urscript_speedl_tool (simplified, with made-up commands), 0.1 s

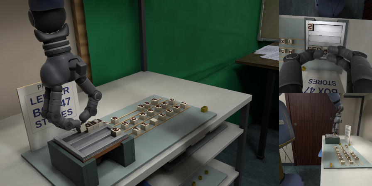R -166 305 588, 15 98 -9, -70 5 -72, 9, tips 0 -17 159, 15 14 161, -15 14 161. Base. Camera 421, -2 37 93, 100 5 0

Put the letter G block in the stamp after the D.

speedl(in_tool([0.001, -0.008, 0.020, -0.04, 0.09, -0.01]), a=5)
rq_move(255)
set_thumb([0.000, 0.000, 0.000])
set_index([0.000, 0.000, 0.000])
set_middle([0.000, -0.009, -0.007])
set_base([0.000, 0.000, 0.00])
